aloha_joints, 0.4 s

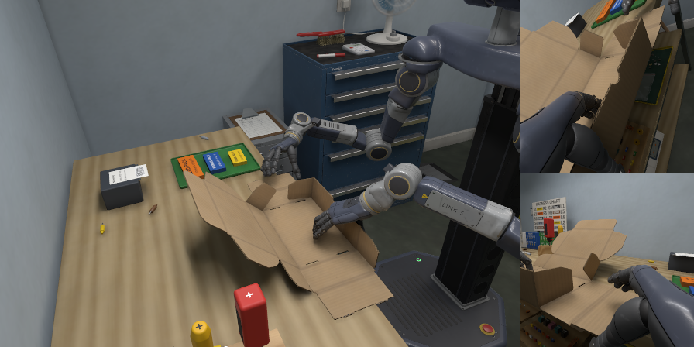R joints 63 24 -39 86 87 -73 -33, 517 -234 826, 22 74 -64, 85 18 49, 96, tips 15 -12 123, 21 106 124, 4 106 125, -13 107 122, -28 105 102. L joints 46 66 -86 105 56 -61 18, 491 77 814, 4 -2 -100, -76 65 -5, 96, tips 14 16 120, 21 -106 124, 4 -107 125, -13 -107 122, -28 -104 102. Torso joints 461. Base. Camera 895 700 1480, -25 -80 -54, -94 33 -6
[0.805, 1.157, -1.504, 1.829, 0.976, -1.068, 0.308, 1.00, 0.014, 0.016, 0.120, 0.021, -0.106, 0.124, 0.004, -0.107, 0.125, -0.013, -0.107, 0.122, -0.028, -0.104, 0.102, 1.103, 0.413, -0.680, 1.506, 1.514, -1.268, -0.578, 1.00, 0.015, -0.012, 0.123, 0.021, 0.106, 0.124, 0.004, 0.106, 0.125, -0.013, 0.107, 0.122, -0.028, 0.105, 0.102, 0.461, 0.000, 0.000, 0.000]

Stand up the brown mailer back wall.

[0.783, 1.166, -1.509, 1.802, 1.007, -1.091, 0.297, 1.00, 0.014, 0.016, 0.120, 0.021, -0.106, 0.124, 0.006, -0.100, 0.128, -0.013, -0.107, 0.122, -0.028, -0.104, 0.102, 1.019, 0.421, -0.573, 1.195, 1.878, -1.324, -0.975, 1.00, 0.015, -0.013, 0.123, 0.021, 0.107, 0.124, 0.004, 0.105, 0.125, -0.013, 0.106, 0.121, -0.028, 0.104, 0.103, 0.461, 0.000, 0.000, 0.000]
